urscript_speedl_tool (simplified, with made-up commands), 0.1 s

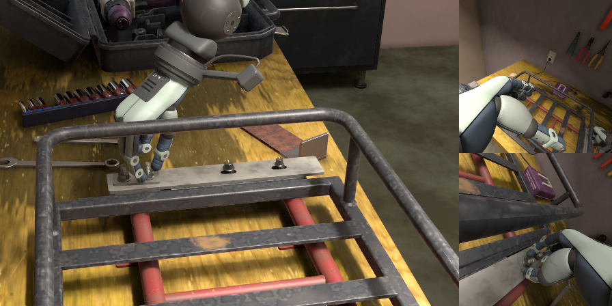R -85 484 791, 0 100 0, -81 0 -59, 6, tips 6 26 105, 19 54 105, 6 37 59, -8 34 53. L 242 118 584, -71 53 46, 44 -17 88, 81, tips 13 10 103, 18 -89 104, 3 -89 105, -11 -90 102. Camera 1470, 1 50 86, 100 -2 0

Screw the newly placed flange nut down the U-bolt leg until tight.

right: speedl(in_tool([0.000, 0.000, 0.000, 0.00, 0.00, 0.00]), a=5)
right: rq_move(255)
right: set_thumb([0.031, 0.028, 0.001])
right: set_index([-0.012, -0.016, 0.000])
right: set_middle([0.000, 0.000, 0.000])
right: set_ring([0.000, 0.000, 0.000])
left: speedl(in_tool([0.000, 0.000, 0.000, 0.00, 0.00, 0.00]), a=5)
left: rq_move(0)
left: set_thumb([0.000, 0.000, 0.000])
left: set_index([0.000, 0.000, 0.000])
left: set_middle([0.000, 0.000, 0.000])
left: set_ring([0.000, 0.000, 0.000])
